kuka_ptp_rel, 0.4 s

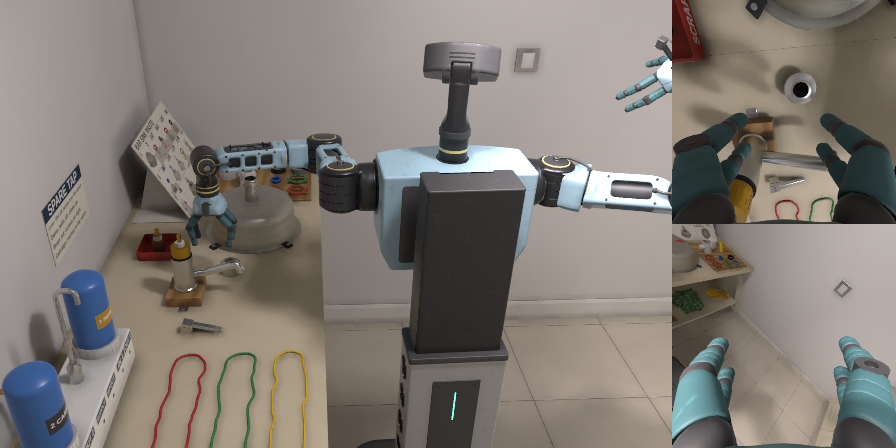R joints 92 121 -36 97 -48 95 -141, 265 -500 1352, 79 29 -53, 55 -72 42, 112, tips 19 -66 131, 19 66 131, -19 66 131, -19 -66 131. L joints 83 -1 90 106 -83 -92 -21, 296 558 951, 0 0 -100, -12 -99 0, 75, tips 19 46 131, 19 -46 131, -19 -45 131, -19 45 131. Torso joints 711. Base. Camera -1166 326 1808, 87 -6 -49, -7 -100 0

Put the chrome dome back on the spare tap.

R: PTP_REL {A1 -0.33, A2 -0.22, A3 0.60, A4 -0.32, A5 -0.03, A6 0.26, A7 0.17}
L: PTP_REL {A1 -0.35, A2 -4.08, A3 5.60, A4 -0.66, A5 2.02, A6 6.04, A7 47.35}
SET_torso({t1 -1.8})
